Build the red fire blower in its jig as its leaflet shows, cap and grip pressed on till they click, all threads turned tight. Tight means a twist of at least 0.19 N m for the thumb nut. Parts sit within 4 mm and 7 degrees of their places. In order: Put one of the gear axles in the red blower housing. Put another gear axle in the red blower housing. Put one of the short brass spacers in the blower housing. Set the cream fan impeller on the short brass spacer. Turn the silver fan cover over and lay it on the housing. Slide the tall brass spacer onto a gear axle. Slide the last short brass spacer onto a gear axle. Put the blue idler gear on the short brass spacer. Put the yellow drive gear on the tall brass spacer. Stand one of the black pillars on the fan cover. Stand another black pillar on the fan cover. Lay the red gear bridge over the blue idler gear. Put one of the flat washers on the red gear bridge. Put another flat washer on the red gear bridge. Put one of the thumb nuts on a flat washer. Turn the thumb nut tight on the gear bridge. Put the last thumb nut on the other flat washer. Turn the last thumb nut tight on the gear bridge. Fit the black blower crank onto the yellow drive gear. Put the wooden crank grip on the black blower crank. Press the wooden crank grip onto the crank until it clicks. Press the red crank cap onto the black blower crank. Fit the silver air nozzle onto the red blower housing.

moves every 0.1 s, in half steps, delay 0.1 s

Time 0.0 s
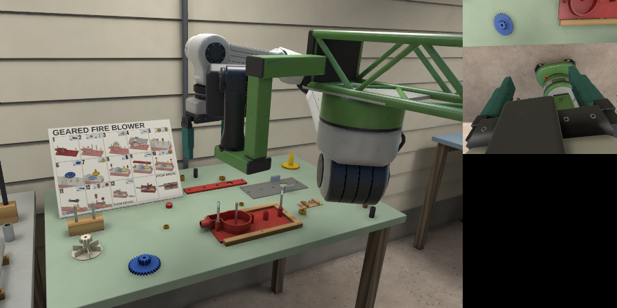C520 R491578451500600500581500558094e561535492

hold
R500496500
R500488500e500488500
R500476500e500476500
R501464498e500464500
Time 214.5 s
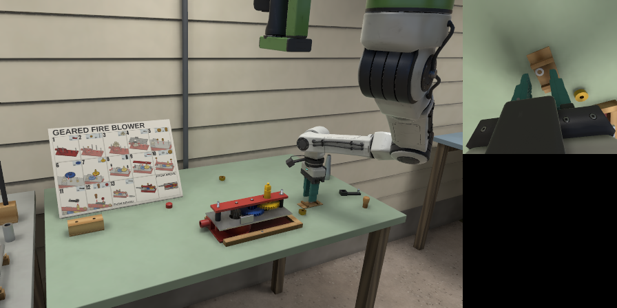C520 R580654550500600500525500403033e626576480

R500516500
R500512500
R500506500
hold
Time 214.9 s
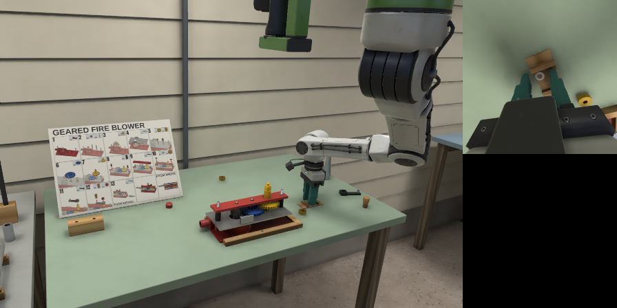C520 R580657550500600500525500403033e625577480

hold
R500500500500500500479
hold
hold
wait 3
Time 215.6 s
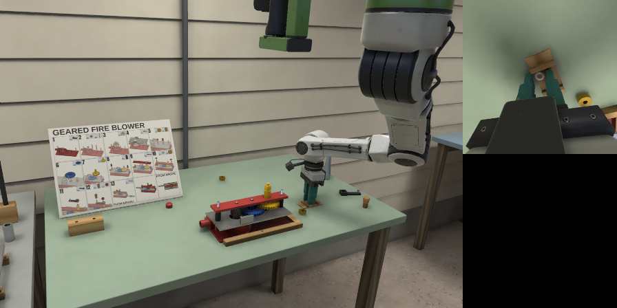C520 R580657550500600500525500403014e625577480

hold
hold
hold
hold
R498482499e510488503
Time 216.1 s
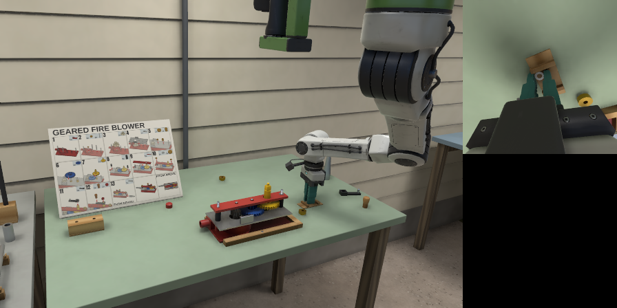C520 R580657550500600500525500403014e625577480

R494462498500496500500
R471436495500488500500
R440426492500480500500
R414432490500478500500e482474534
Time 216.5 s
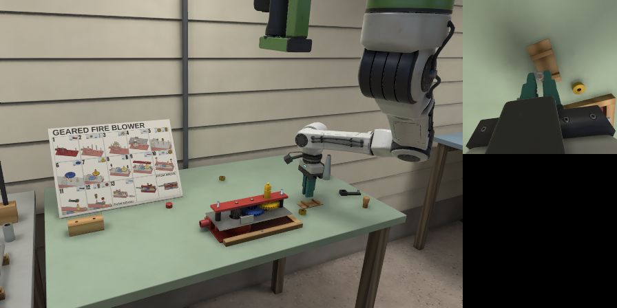C520 R574646549500600500532500405014e626573482

R402448486500476500500e467478540
R393460482500476500500e456484542
R392466480500476500500e447488540
R393468476500476500500e444488538
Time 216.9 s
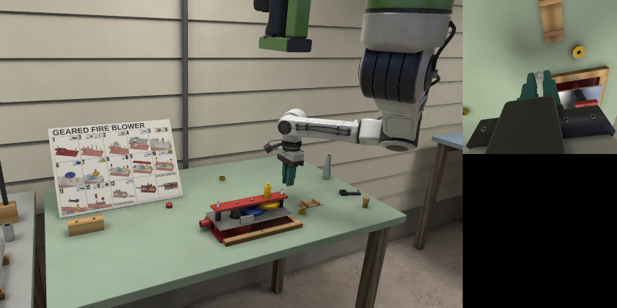C520 R549635545500600500550500413014e618569490

R392470470500476500500e442490534
R394472464499478502500e440492532
R395474460499478502500e438492528
R398476455500476500500e437490527
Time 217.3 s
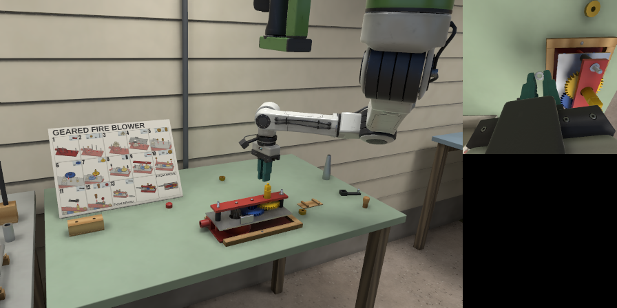C520 R527630537500600500564500423014e605567497

R396478451500476500500e432492524
R398478450500476500500e429492521
R400478449500478500500e425490519
R404478445500478500500e429490514
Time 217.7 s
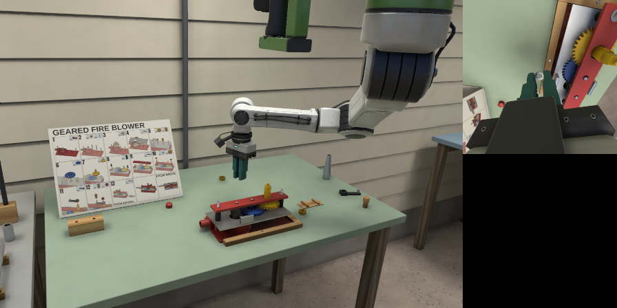C520 R508626528501600500575500433014e590565502

R410478437499476502500e432492511
R426482419499476502500e446496504
R450486404500476500500
R484492395500476500500
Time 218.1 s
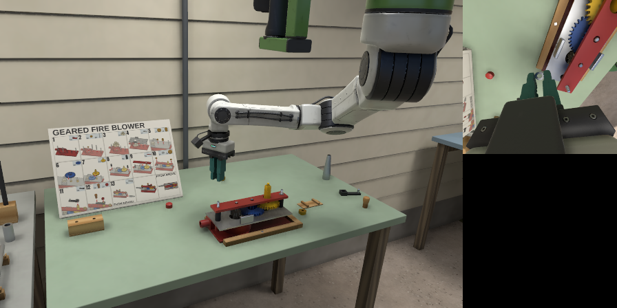C520 R492622508500600500586500449014e578564503

R513500394500478500500e516520489
R523510417500482500500e520518490
R517518445500486500500e514516491
R508516473
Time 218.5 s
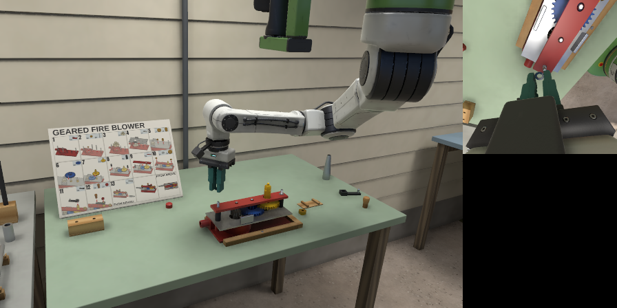C520 R496624494500600501591500459014e581568501

hold
hold
hold
hold
R500512500
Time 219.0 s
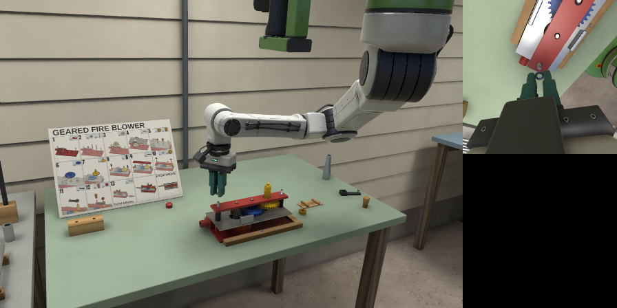C520 R496625493500600500592500460014e581569500

R500524500
R500526500
R500518500
R501510498
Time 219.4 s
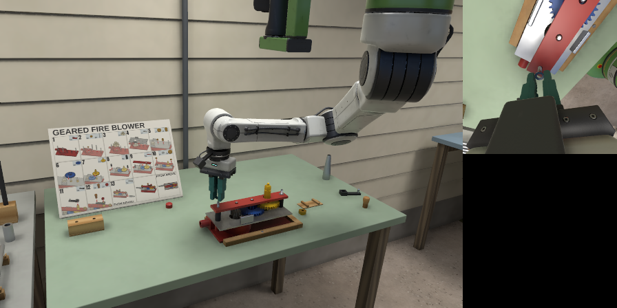C520 R496629493500600500592500460014e581571499

hold
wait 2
R500500500
R500504500
R500506500
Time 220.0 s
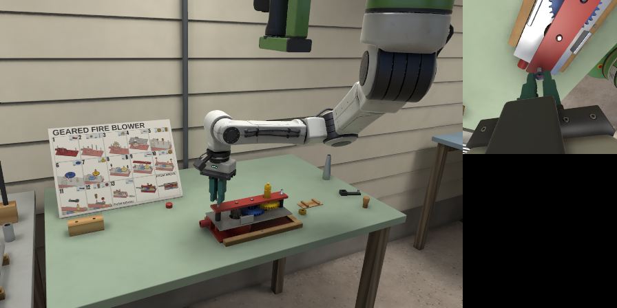C520 R496630493500600500592500460014e582572499

R500504500
R500504500
R500504500
R500506500
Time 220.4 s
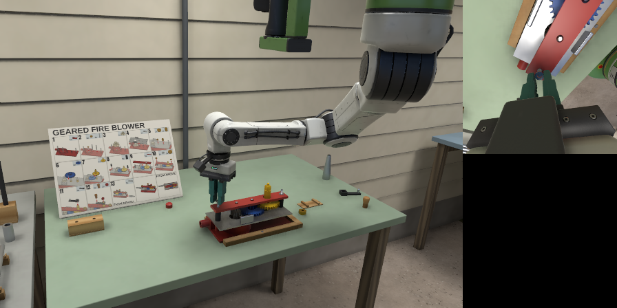C520 R496631493500600500592500460014e581572499

R500506500
R501508498
R501510498
R500512500
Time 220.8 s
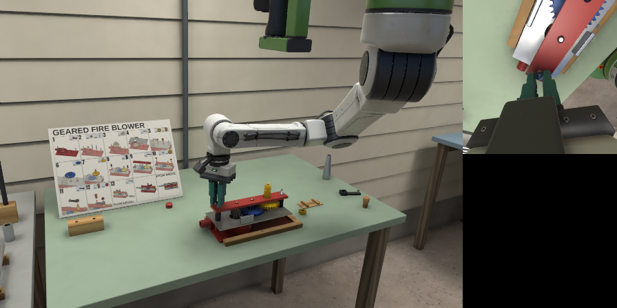C520 R496633493500600500592500460014e582573498

R500510500
R500508500e502498501
R500506500
R500504500
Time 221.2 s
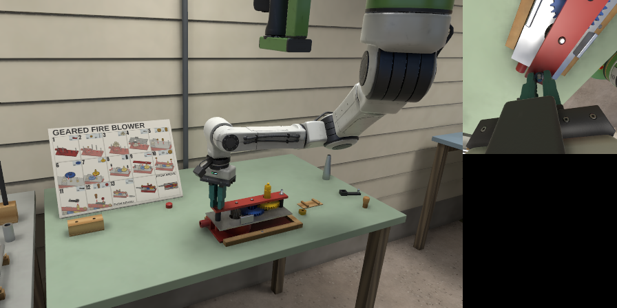C520 R496635493500600500592500460014e581573498

hold
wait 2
R500498500500500500509
hold
hold
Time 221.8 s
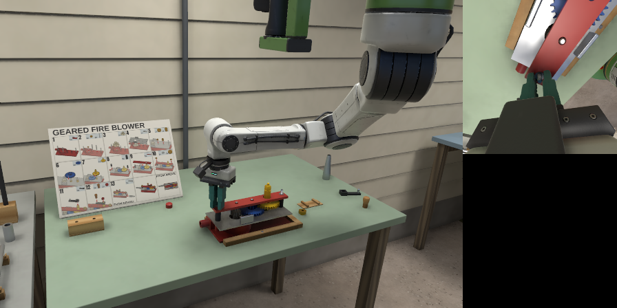C520 R496635493500600500592500460016e581573498

hold
hold
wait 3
R500484500
R504466501500498500521
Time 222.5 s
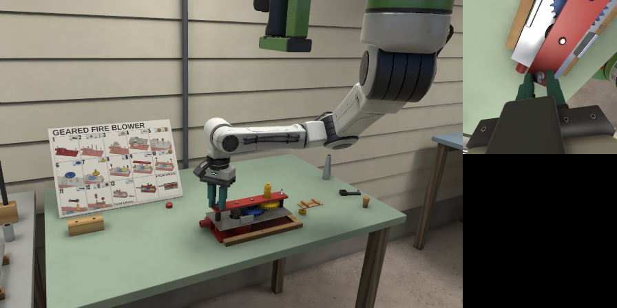C520 R496635493500600500592500460023e581573498

R524448511500490500500
R550438523500480500500e553460520
R576448535500474500500e577454518
R593464543498470499500e592458507
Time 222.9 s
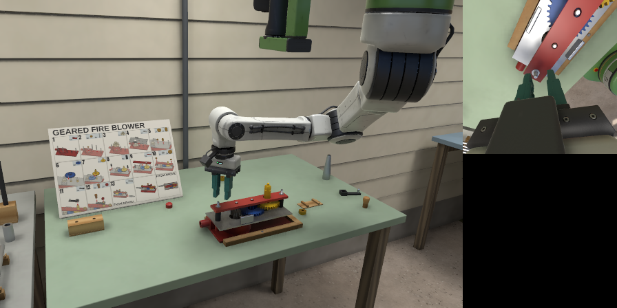C520 R503624496500600501595500469035e591566501

R600480546498468499500e599464495
R600484546500468500500e598462490
R600486546500470500500e595462484
R600486546498470499500e591462479
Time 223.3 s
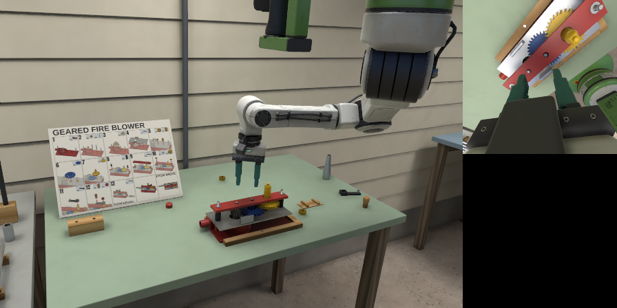C520 R524620506500600501600500492044e612558499

R601486549498470499500e588460474
R601488549500470500500e583458470
R602490548500470500500e578458467
R600496546500470500500e569462465
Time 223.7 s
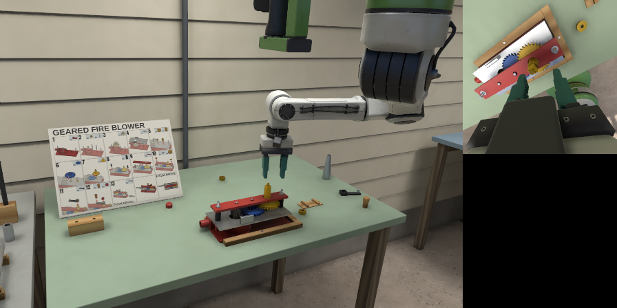C520 R545617516500600500599500513044e630550493

R596512545500468500500
R591536542501468498500
R571566532501470498500
R549588522500470500500
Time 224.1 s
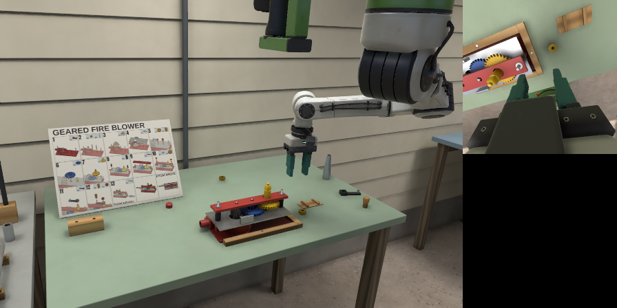C520 R566624526500600500593500538044e640548486

R524604511500470500500e490536493
R509606504500470500500
R500588500501474498500
R500564500501482498500
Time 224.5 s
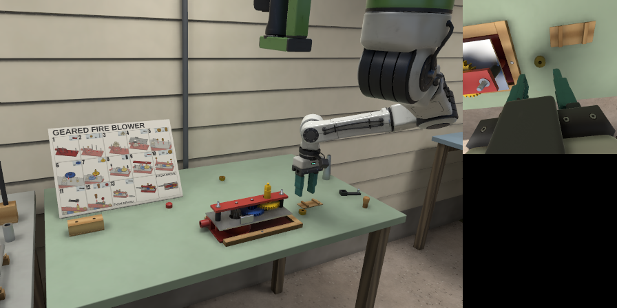C520 R570643528500600499584501555044e637556485

R500534500
R500510500502498501500
R498500499
R498498499500500500500
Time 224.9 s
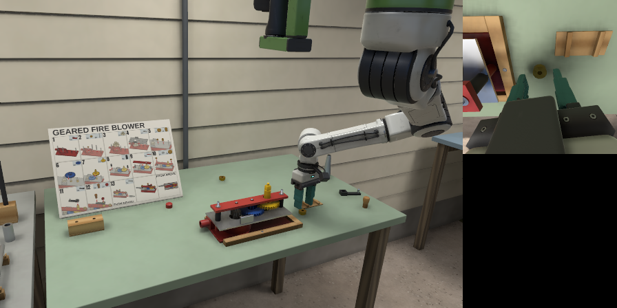C520 R570649528500600500580500559044e636558484

hold
R500498500
R500506500
R500518500
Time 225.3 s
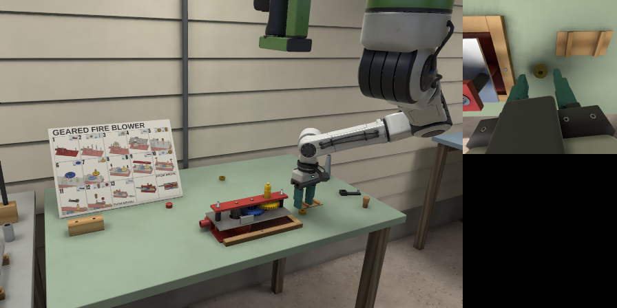C520 R569650528500600500580500559044e636558485

R500526500
R503528500
R501524498
R500518500
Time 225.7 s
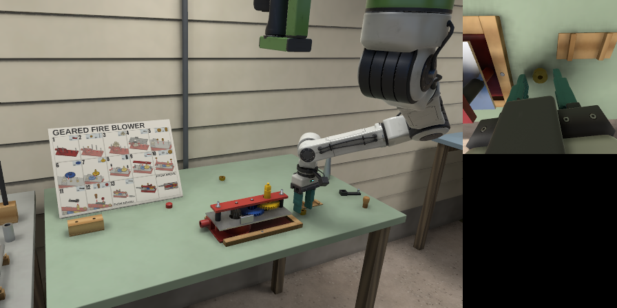C520 R570655527500600500580500559044e634561484

R500510500
hold
R500500500
hold
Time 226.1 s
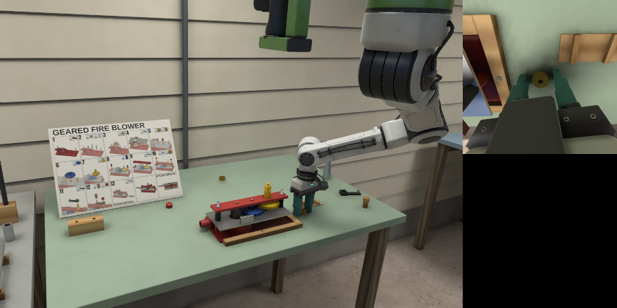C520 R569657528500600500580500559044e634562484

hold
R500500500500500500470
hold
hold
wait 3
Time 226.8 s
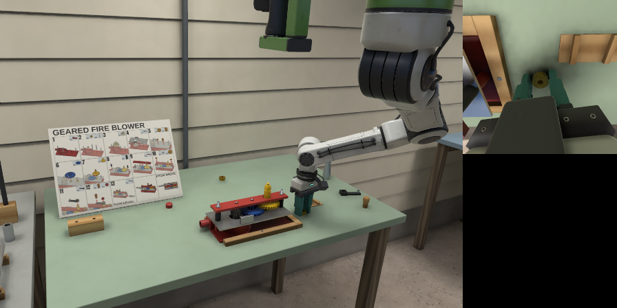C520 R569657528500600500580500559025e634562484

hold
hold
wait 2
R500482500500498500500e505482506
R500460500500494500500
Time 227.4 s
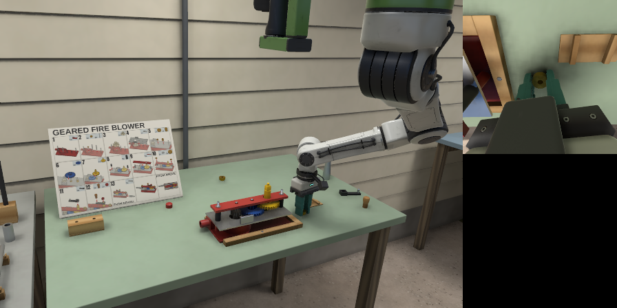C520 R569656528500600500580500560024e634561484

R500428500500486500500
R500404497500476500500
R494390498500470500500
R483392492498470499500e511424521
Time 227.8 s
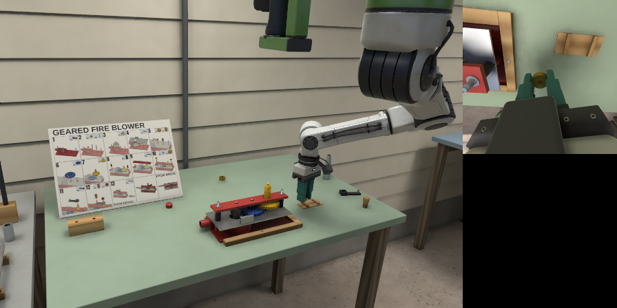C520 R569638527500600501570500571024e639549486

R465402483498470499500e497430528
R444416475499470502500e481446531
R424438465499470502500e465468536
R410460459500470500500e450482542
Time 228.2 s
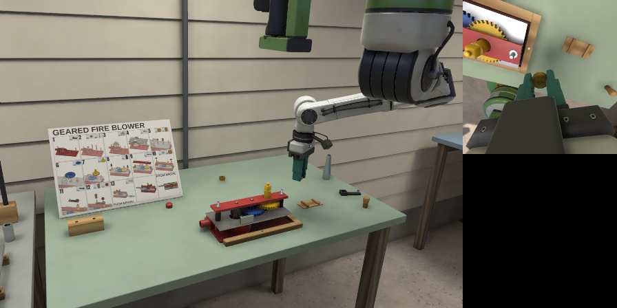C520 R556619521500600500551500586024e636538493

R404478457500472500500
R401488455500472500500
R400494454500470500500
R400494454500470500500
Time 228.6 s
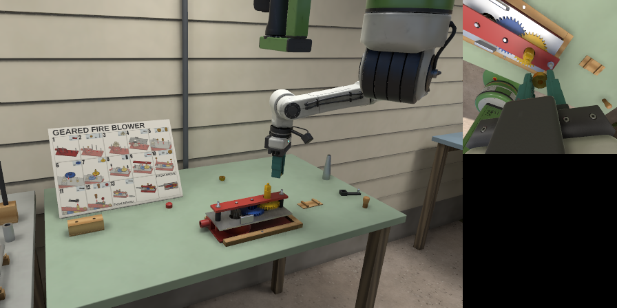C520 R538617513500600500534500594024e621538502

R401494455499470502500e411502538
R401494455499470502500
R401494455500470500500
R402496453500470500500
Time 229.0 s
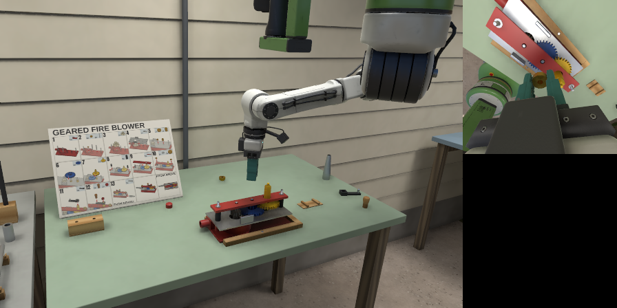C520 R517616503500600500512500599024e601539509

R401504455500472500500e395510516
R407512457499472502500e400508509
R433524469500476503500
R463532482502482501500
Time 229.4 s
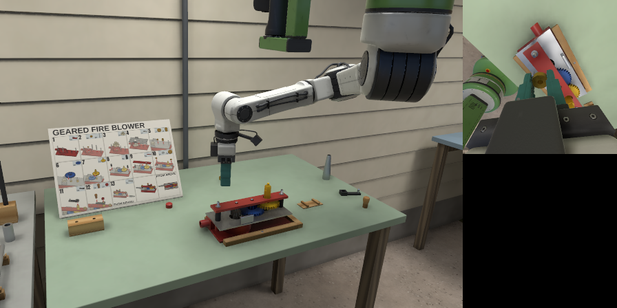C520 R499618495500600500492500600024e581542511

R485524493
hold
hold
hold
hold
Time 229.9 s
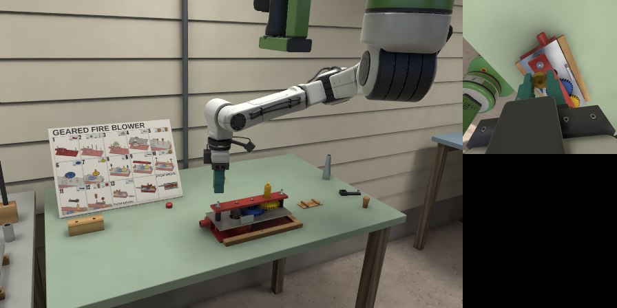C520 R497621494500600500489500599024e579544511

R500498500500472500500
R500498500500444500500
R500500500500432500500
R500500500500436500500e491472506
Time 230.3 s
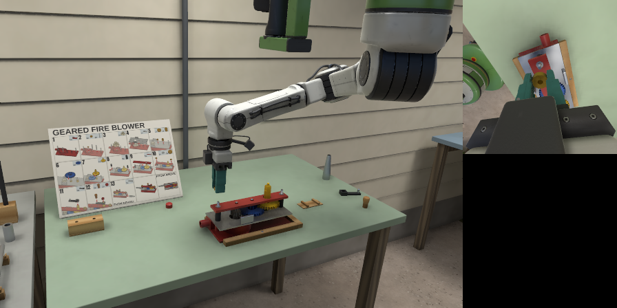C520 R497621494500600500458500591024e578541511

R500498500500460500500
hold
R501498498500498500500
hold
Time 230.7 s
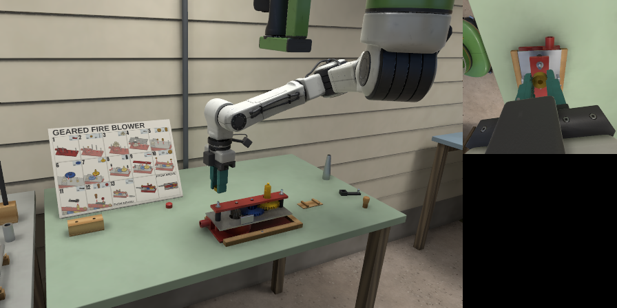C520 R497621494500600500442500582024e577538512

hold
R500518500
R500534500
R500534500
R500522500
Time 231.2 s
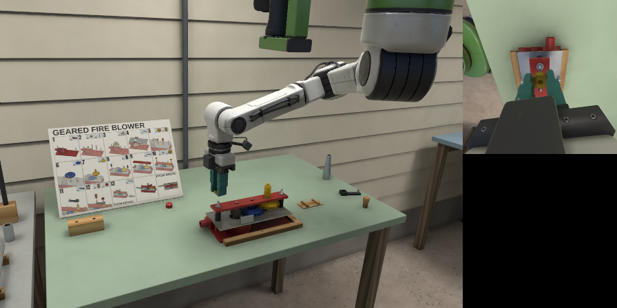C520 R497626494500600500443500582024e577542511

R500514500
R500510500
hold
hold
